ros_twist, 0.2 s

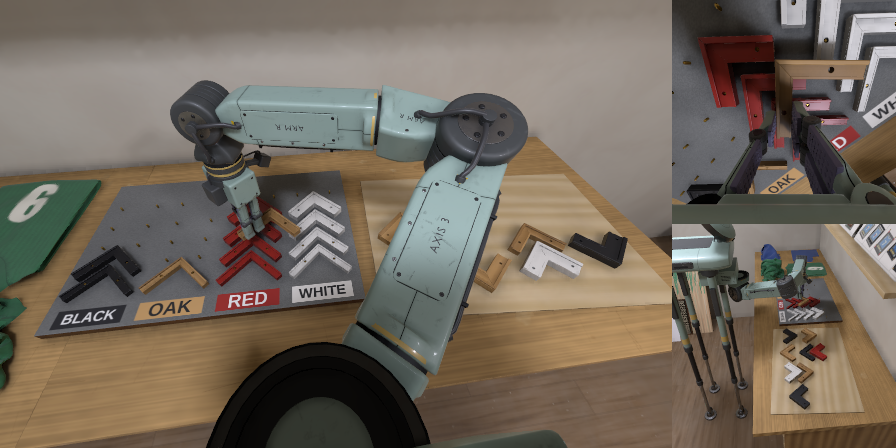R 620 122 90, 0 0 -100, -74 -67 0, 18. Base. Head -8 50. Camera 233 -11 526, 64 -9 -77, -14 -99 0

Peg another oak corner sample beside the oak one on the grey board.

twist: {linear: {x: -0.041, y: 0.291, z: -0.002}, angular: {x: -0.03, y: 0.01, z: 0.06}}
gripper: {position: 0.011}
cmd_vel: {linear: {x: 0.000, y: 0.000}, angular: {z: 0.00}}
head: {pan: 0.00, tilt: 0.00}
